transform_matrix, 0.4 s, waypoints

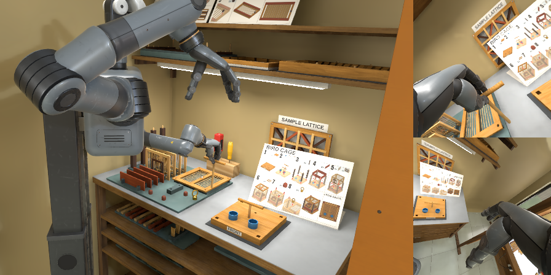R 300 -241 1441, 0 0 -100, 100 0 0, 96, tips 17 -13 122, 29 106 123, 6 107 125, -18 107 121. L 469 309 1047, 25 19 -95, -74 -60 -31, 5, tips 17 -34 123, 24 -56 125, 6 -56 124, -13 -42 57. Camera 94 -1093 1588, 22 93 -29, 98 -21 6
right matrix: 0.000 1.000 0.001 0.300 1.000 0.000 -0.001 -0.241 -0.001 0.001 -1.000 1.441; gripper: 0.096; thumb: 0.017 -0.013 0.122; index: 0.029 0.106 0.123; middle: 0.006 0.107 0.125; ring: -0.018 0.107 0.121
left matrix: 0.630 -0.736 0.247 0.469 -0.776 -0.601 0.192 0.309 0.007 -0.313 -0.950 1.047; gripper: 0.005; thumb: 0.017 -0.034 0.123; index: 0.024 -0.056 0.125; middle: 0.006 -0.056 0.124; ring: -0.013 -0.042 0.057

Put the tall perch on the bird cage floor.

right matrix: 0.001 1.000 0.000 0.301 1.000 -0.001 0.000 -0.241 0.000 0.000 -1.000 1.441; index: 0.029 0.106 0.124
left matrix: 0.631 -0.733 0.255 0.568 -0.775 -0.600 0.196 0.198 0.009 -0.321 -0.947 1.046; gripper: 0.000; thumb: 0.021 -0.065 0.109; index: 0.023 -0.038 0.117; middle: 0.006 -0.041 0.116; ring: -0.013 -0.041 0.058
